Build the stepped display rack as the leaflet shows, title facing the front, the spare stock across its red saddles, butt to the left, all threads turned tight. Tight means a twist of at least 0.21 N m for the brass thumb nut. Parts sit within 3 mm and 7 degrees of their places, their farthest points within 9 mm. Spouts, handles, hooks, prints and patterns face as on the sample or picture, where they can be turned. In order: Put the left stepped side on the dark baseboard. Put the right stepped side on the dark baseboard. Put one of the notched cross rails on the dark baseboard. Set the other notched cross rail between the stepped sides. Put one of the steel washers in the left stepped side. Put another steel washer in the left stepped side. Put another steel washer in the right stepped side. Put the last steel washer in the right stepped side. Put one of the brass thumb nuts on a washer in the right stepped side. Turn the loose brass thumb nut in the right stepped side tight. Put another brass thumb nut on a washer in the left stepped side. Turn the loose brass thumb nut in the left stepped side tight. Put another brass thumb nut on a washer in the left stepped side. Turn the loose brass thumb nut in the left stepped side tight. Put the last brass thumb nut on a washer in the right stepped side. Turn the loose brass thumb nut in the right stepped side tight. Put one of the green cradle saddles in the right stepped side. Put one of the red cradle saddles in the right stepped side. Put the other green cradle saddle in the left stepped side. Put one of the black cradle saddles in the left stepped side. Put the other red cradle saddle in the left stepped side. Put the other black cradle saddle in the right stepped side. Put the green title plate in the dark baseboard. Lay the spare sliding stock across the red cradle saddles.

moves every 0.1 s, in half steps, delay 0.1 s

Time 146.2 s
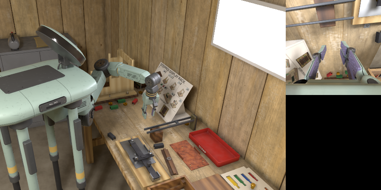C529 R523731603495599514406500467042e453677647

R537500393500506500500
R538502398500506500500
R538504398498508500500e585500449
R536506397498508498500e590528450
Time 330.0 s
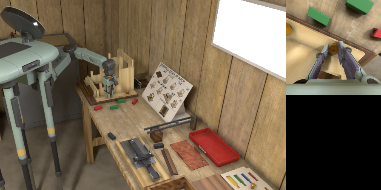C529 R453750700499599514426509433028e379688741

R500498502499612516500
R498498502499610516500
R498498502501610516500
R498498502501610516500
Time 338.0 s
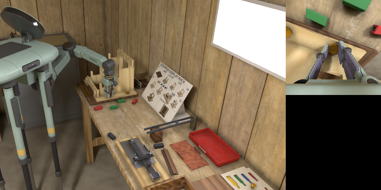C529 R453750700499599514422508438028e378683740

R500500500499600514500
R500498500499600516500
R500498500499600516500
R498498500501598515500
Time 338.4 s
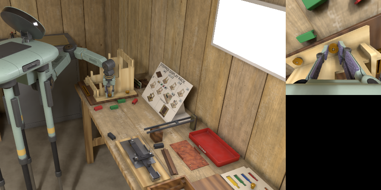C529 R453750700500599514400498508027e378688741

R498498500501602515500
R498498500501600516500
R498498500503598517500
R498498502503600517500
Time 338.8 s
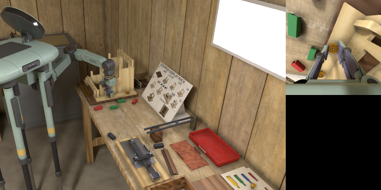C529 R454750700500599513432491573028e378691742

R498498502501602516500e508520502
R499498504501598515500
R502498502502582511500
R503498503502566509500
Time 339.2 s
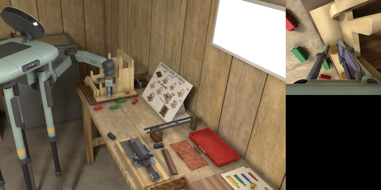C529 R453750699499599513500487599028e379695743

R503498503503540507500
hold
hold
R499498504502500498510
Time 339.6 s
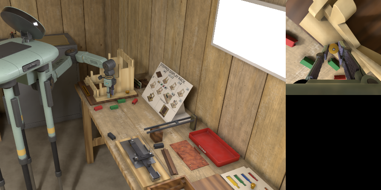C529 R453750699498599513531488594028e380696743

R499498504502500498508
hold
hold
hold
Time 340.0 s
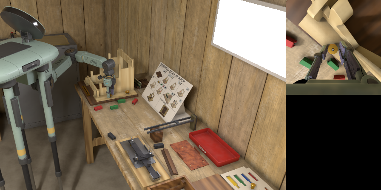C529 R453750700499599514531487594036e380696743

hold
R500486498
R501470496500500500506
R501462494500498500500
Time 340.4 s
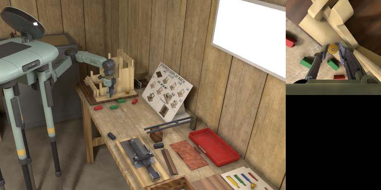C529 R453749700499599514531487594036e380695743

R500462492498494500500
R503456484497484497500
R507450475493474494500
R512454462491468492500
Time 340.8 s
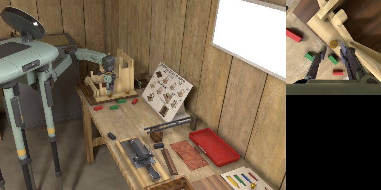C529 R454740697499599513525488596042e381691741

R515464450492464490500
R519478439494464491500
R522490435494466491500
R522506435494466489500
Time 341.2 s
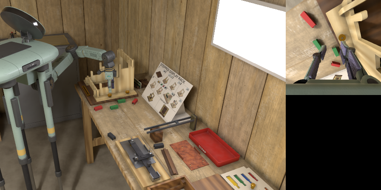C529 R457732687504600508499492600042e385686738

R521524439494466489500
R519540449496466489500
R515550460496466489500
R508546473496474491500
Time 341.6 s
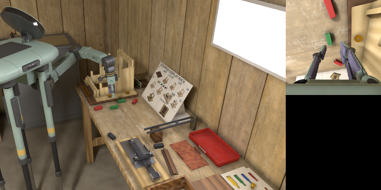C529 R462737674510599506473496596042e392685734

R503536486497480493500
R501520494499490496500
hold
hold
